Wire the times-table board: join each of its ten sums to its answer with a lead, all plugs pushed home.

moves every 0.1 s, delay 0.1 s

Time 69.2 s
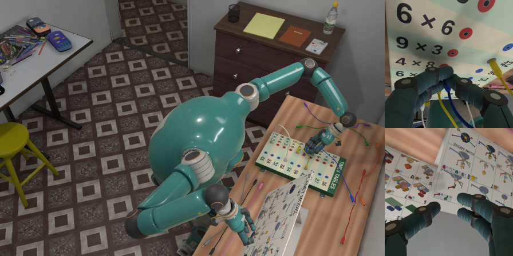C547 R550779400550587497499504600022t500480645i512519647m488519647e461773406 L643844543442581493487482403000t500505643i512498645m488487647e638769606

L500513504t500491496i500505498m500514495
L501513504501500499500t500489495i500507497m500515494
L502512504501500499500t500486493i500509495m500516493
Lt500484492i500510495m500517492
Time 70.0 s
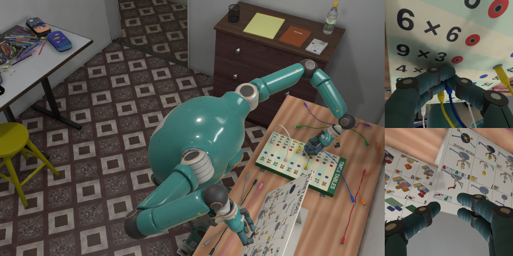C547 R549780400550587497499504600022t500480645i512519647m488519647e461774406 L643847543442581493487483402000t500505643i512500644m488489646e638770605

L501504502t500489494i500504497m500513494
L500500500500500500500t500504500i500491501m500501498
L500499500t500514503i500482503m500493500
Lt500516503m500492500
L501499500t500515503i500488502m500492501
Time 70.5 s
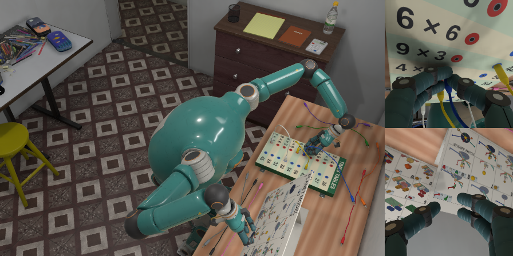C547 R550780400550587497499504600022t500480645i512519647m488519647e461774406 L643847543442581493487483402001t500509643i512494645m488488646e638770606

L503499501t500506500i500491501m500496500
L505496501t500501500i500492501m500499500
L508493502
L511490502t500499500i500498500
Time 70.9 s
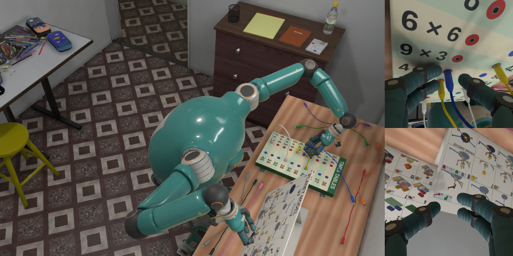C547 R550779400550587497499504600022t500480645i512519647m488519647e461774406 L644846544442581493487483402023t500521645i512481646m488481647e638770606

L512489502t500504500i500496500m500495500
L513488502t500513500i500488500m500487500
L513489501t500521500i500480500m500479500
L511490501t500524500i500476500m500475500
